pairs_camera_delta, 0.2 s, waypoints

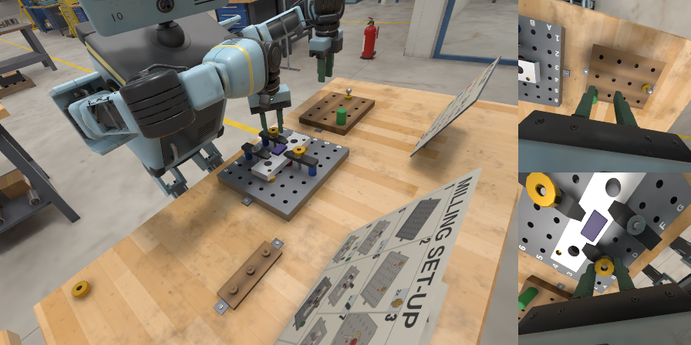R 41 -127 766, 15 74 65, -98 20 0, 33. L 211 -309 825, 14 74 66, 65 -57 50, 34. Base. Camera 508, -15 -74 -65

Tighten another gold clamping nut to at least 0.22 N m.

R: position x=-1 y=+1 z=-1 rotation rx=+0.0 ry=+0.4 rz=+0.5 grip=-12 | L: position x=+0 y=+0 z=+0
